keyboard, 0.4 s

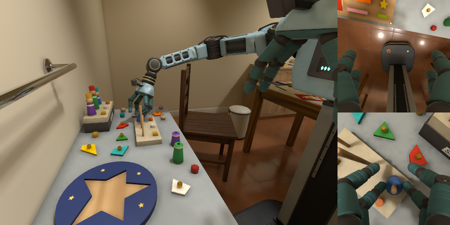R -134 295 691, -30 87 -40, -80 0 60, 42, tips 19 -29 131, 19 29 131, -19 22 134, -19 -21 133. L 189 72 238, 0 100 0, -39 0 92, 112, tips 19 66 131, 19 -66 131, -19 -66 131, -19 66 131. Base. Camera 368, 1 39 92, 100 -2 0

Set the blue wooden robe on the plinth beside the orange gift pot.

R> r2 z5 thumb 0 -4 0 index 0 4 0 middle 0 7 1 ring 0 -8 1
